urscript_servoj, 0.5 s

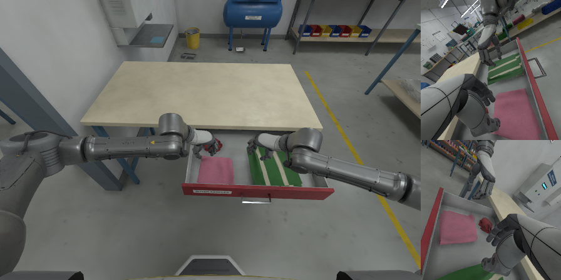R joints 29 61 -58 117 41 -35 17, 565 -204 860, 11 8 -99, 64 76 14, 35, tips 14 25 134, 25 77 136, 6 76 136, -11 76 132. L joints 53 43 -77 113 46 -46 24, 557 19 874, 1 -1 -100, -44 90 -1, 35, tips 14 -25 134, 25 -76 135, 7 -77 135, -11 -77 131. Torso joints 792. Base. Head 0 50. Camera 133 -1 1485, 64 0 -77, 0 -100 0
servoj([0.5090, 1.0584, -1.0170, 2.0481, 0.7158, -0.6180, 0.3043]) # right
rq_move(169) # right
set_thumb([0.014, 0.025, 0.134]) # right
set_index([0.025, 0.077, 0.136]) # right
set_middle([0.006, 0.076, 0.136]) # right
set_ring([-0.011, 0.076, 0.132]) # right
servoj([0.9210, 0.7551, -1.3397, 1.9750, 0.7998, -0.7970, 0.4119]) # left
rq_move(168) # left
set_thumb([0.014, -0.025, 0.134]) # left
set_index([0.025, -0.076, 0.135]) # left
set_middle([0.007, -0.077, 0.135]) # left
set_ring([-0.011, -0.077, 0.131]) # left
set_torso([0.792])
set_base([0.000, 0.000, 0.0000])
set_head([-0.0013, 0.8775])

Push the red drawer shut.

servoj([-0.0322, 0.9524, -0.6457, 2.1987, 0.1307, -0.6486, 0.6599]) # right
set_thumb([0.014, 0.025, 0.135]) # right
set_index([0.025, 0.076, 0.136]) # right
set_middle([0.006, 0.077, 0.136]) # right
servoj([0.8838, 0.9697, -1.2633, 2.0063, 0.8321, -0.7654, 0.4939]) # left
rq_move(167) # left
set_base([0.000, 0.000, -0.0002])
